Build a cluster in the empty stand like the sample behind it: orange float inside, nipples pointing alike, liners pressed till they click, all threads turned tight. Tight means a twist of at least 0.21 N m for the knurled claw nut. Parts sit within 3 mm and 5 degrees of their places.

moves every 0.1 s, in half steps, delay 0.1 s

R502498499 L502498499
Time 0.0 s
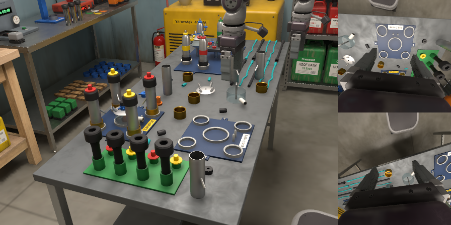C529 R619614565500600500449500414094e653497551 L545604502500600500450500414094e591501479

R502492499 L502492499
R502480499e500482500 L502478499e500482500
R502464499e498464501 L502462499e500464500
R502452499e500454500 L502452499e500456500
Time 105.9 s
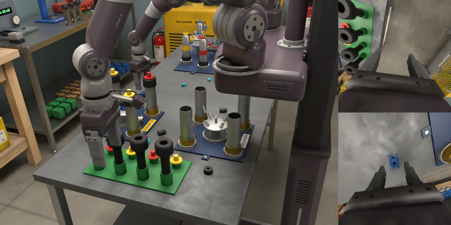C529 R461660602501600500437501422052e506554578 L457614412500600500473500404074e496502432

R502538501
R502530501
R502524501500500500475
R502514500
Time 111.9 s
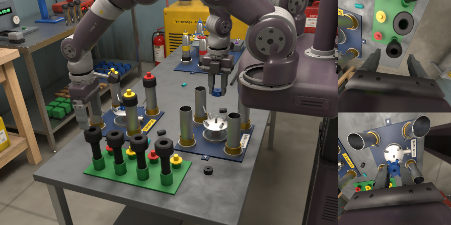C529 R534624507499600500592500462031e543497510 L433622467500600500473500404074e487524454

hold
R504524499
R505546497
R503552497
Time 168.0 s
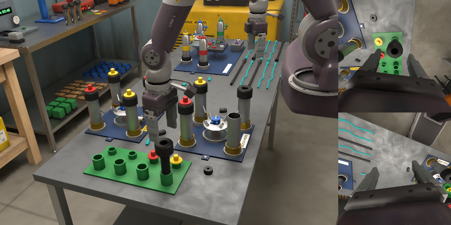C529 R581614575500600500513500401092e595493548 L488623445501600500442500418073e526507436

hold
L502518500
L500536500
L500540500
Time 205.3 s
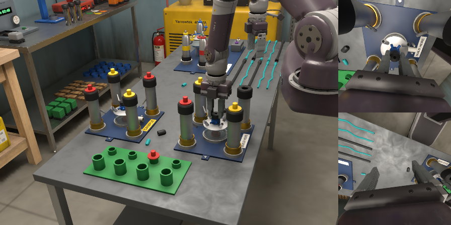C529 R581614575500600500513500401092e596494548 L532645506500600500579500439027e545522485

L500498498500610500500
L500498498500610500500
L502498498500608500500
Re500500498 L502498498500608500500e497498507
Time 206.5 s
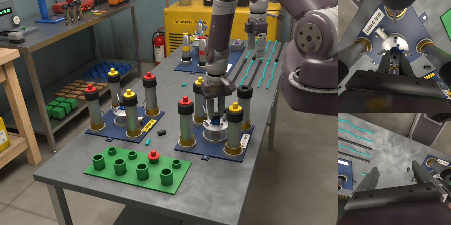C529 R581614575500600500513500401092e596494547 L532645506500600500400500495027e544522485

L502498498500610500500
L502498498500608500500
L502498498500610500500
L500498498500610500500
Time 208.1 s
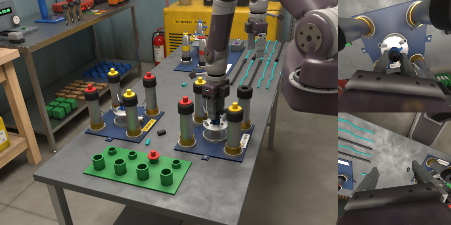C529 R581614575500600500513500401092e596494547 L532645506500600499569500572035e544523485

hold
L502498498500454500500
L502498498500410502500
L502498498500392502500
L502498498502392500500
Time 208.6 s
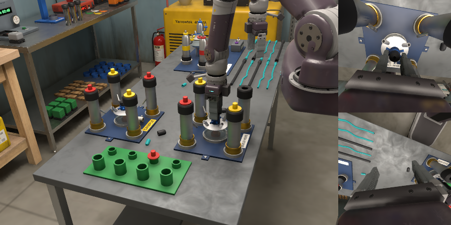C529 R581614575500600500513500401092e596494547 L532645506500600499523501597035e545523485

L502498498502390500500
L501500496500390500500
L502500498500390500500
L502498498500390500500
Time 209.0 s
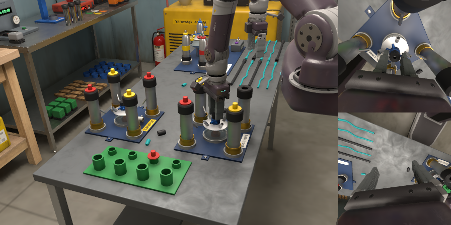C529 R581614575500600500513500401092e596494547 L532645506500600500445500583035e545523485

L502498498500392500500
L502498498500392500500
L502498498500392500500
L500498498500390500500
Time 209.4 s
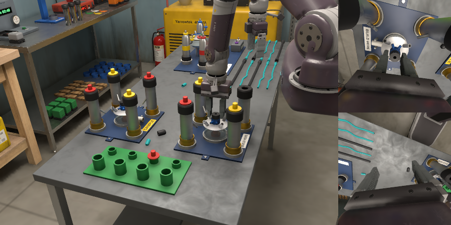C529 R581614575500600500513500401092e596494547 L532645506500600500402500518035e545523485

L499500496500390500500
L501500496500390500500
L502498498502392500500
L502496500502390500500
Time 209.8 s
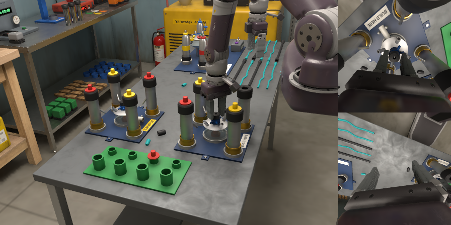C529 R581614575500600500513500401092e596494547 L532645506500600500420500440035e545523485

L502498498500392500500
L502498498500392500500
L502498498500390500500
L500498498500390500500
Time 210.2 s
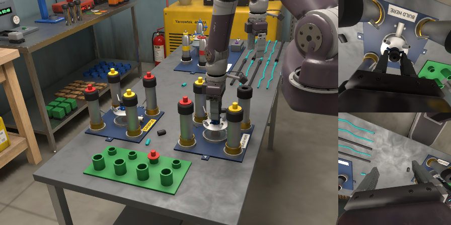C529 R581614575500600500513500401092e596494547 L532645506500600500489500401035e545523484

L500500498500390500500
L502500498500392502500
L502498498500392502500
L502498498502390500500
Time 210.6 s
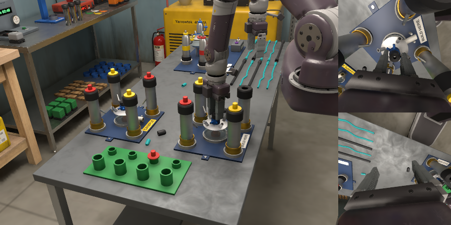C529 R581614575500600500513500401092e596494547 L532645506500600499564500424035e545523485

L502498498502390500500
L502498498500398500500
L502498498500432500500
L502498498500468500500
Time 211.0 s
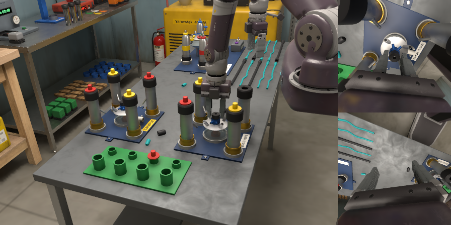C529 R581614575500600500513500401092e596494547 L532645506500600500598500483035e545523484

L502498498500490502500
hold
L502498498500500500500
L500498498500500500488
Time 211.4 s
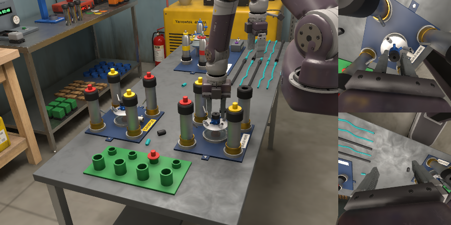C529 R581614575500600500513500401092e596494547 L532645506500600500599500487035e545523484

hold
hold
Le492498508
L501498496500508500495
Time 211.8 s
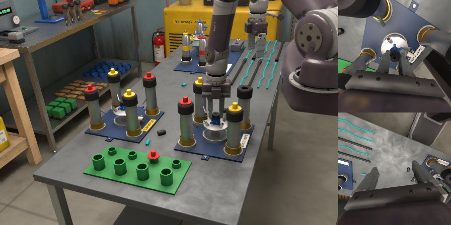C529 R581614575500600500513500401092e596494547 L532645506500600500599500487027e545523485

L502498498500546500500
L502498498500586500500
L502500498500604500500
L502500498500608500500
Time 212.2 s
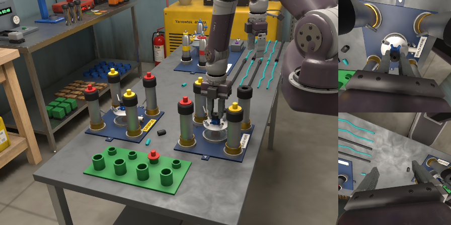C529 R581614575500600500513500401092e596494547 L532645506500600500579500439027e545523485

L502498498500608500500
L502498498500610500500
L500498498500610500500
L499498496500610500500
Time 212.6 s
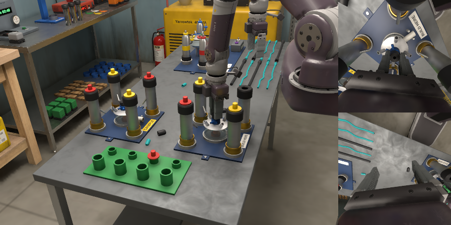C529 R581614575500600500513500401092e596494547 L532645506500600500511500401027e545523485

L501498496500610500500
L501500496498610500500
L502500498498610500500
L502500498500608500500
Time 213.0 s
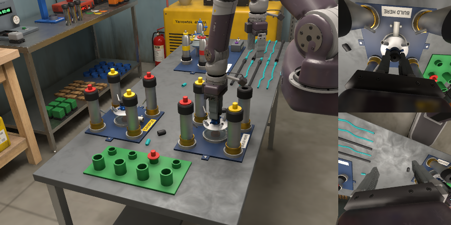C529 R581614575500600500513500401092e596494547 L532645506500600500435500424027e545523485

L502500498500610500500
L502500498500610500500
L502498498498610500500
L502498498498608500500
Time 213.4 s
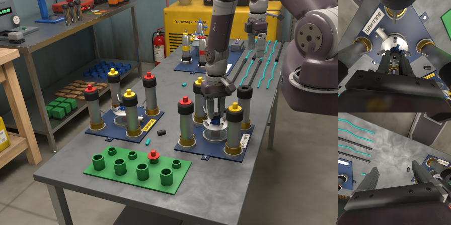C529 R581614575500600500513500401092e596494547 L532645506500600500400500496027e545523485

L502500498500608500500
L501500496500610500500
L501500496500610500500
L502498498500610500500
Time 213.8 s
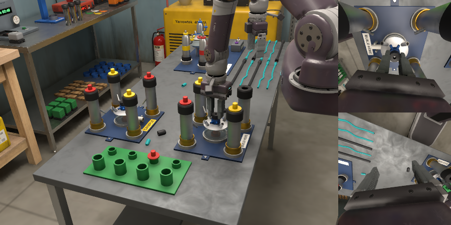C529 R581614575500600500513500401092e596494547 L532645506500600500428500569027e545523485

L502498498500610500500
L502498498500608500500
L502498498500608500500
L502500498500608500500
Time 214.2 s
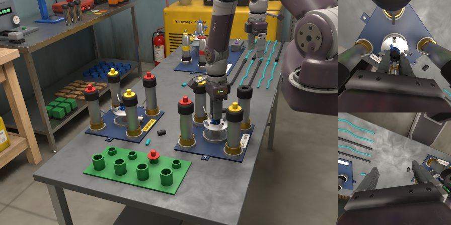C529 R581614575500600500513500401092e596494547 L532645506500600500502500600027e545523485

L500500498500608500500
L500500498500602500500
L500498498500570500500
L501498496500534500510
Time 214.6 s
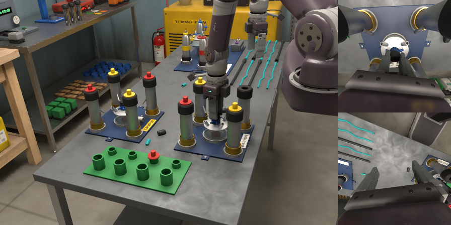C529 R581614575500600500513500401092e596494547 L532645506500600500565500576027e545523485

L501498496500512500509
hold
hold
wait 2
L500500498500454500500
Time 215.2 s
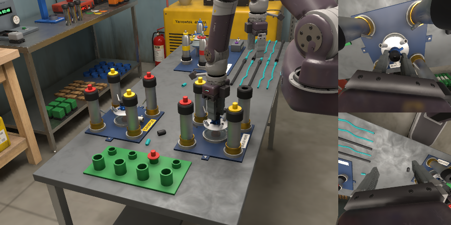C529 R581614575500600500513500401092e596494547 L532645505500600499569500573036e545523485

L500500498500410500500
L502498498500392502500
L502498498500392502500
L502498498502390500500
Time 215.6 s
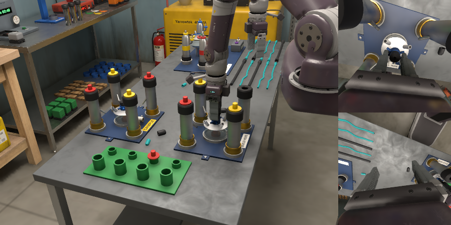C529 R581614575500600500513500401092e596494547 L532645506500600499513501599036e545523485

L502498498502390500500
L502498498500390500500
L500498498500390500500
L500498498500392500500
